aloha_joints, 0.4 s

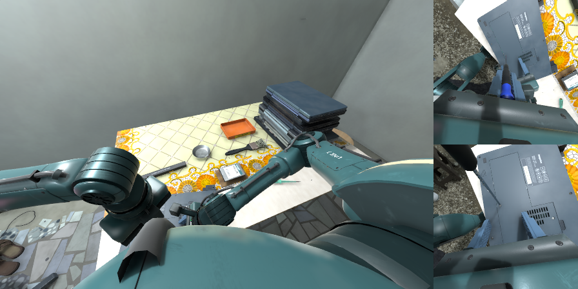R joints 59 31 -108 126 28 -51 35, 264 32 39, 15 56 -82, 97 -25 1, 66. L joints 78 29 -84 136 83 -98 144, 264 71 192, 1 0 -100, 62 -79 0, 17. Torso joints 382. Base. Head -20 45. Camera 106 -28 572, 66 -24 -71, -34 -94 0
[1.361, 0.507, -1.458, 2.374, 1.443, -1.715, 2.512, 0.15, 1.028, 0.547, -1.877, 2.198, 0.492, -0.885, 0.611, 0.60, 0.382, 0.000, 0.000, 0.000, -0.351, 0.784]

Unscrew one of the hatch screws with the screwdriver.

[1.389, 0.528, -1.482, 2.382, 1.453, -1.683, 1.553, 0.00, 1.023, 0.544, -1.878, 2.192, 0.482, -0.888, 0.614, 0.60, 0.382, 0.000, 0.000, 0.000, -0.351, 0.784]
